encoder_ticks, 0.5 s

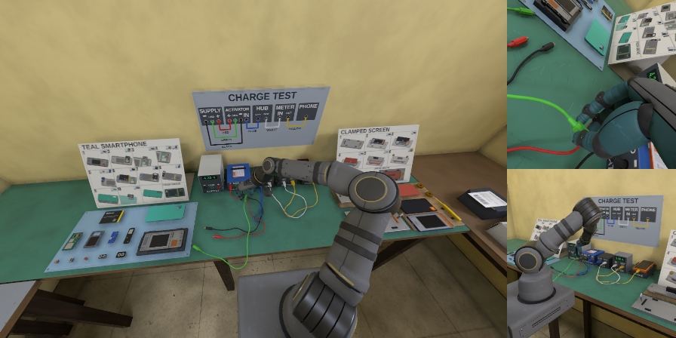R joints -131 -52 -109 106 -21 39 -57, 466 140 85, -1 0 -100, 22 98 0, 6, tips 13 30 104, 21 49 105, 4 48 105. Torso joints 514. Base. Head -6 44. Camera 21 150 690, 71 -7 -70, -10 -99 0
560,1454,803,3255,1806,2491,1402,6,13,30,104,21,49,105,4,48,105,514,0,0,2048,1982,2549

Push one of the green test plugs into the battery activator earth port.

309,1251,741,2883,1743,2685,1249,0,16,56,92,18,37,100,4,36,99,514,0,0,2048,1983,2549
